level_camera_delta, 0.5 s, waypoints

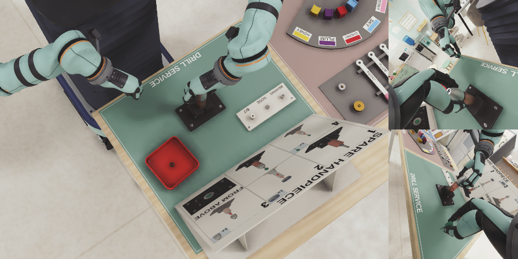R -138 1157 449, 5 100 -2, 93 -5 -36, 2, tips 12 29 104, 13 49 105, 6 38 53. L 28 1128 437, 1 100 1, 92 -1 38, 29, tips 13 -18 105, 20 -60 106, 5 -60 105. Base. Camera 1234, 1 95 30, 100 -1 0

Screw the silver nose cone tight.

R500500500500500500498t501508498i501492497 L499500500500374500500t500500500i500500500m500500500 B500500500
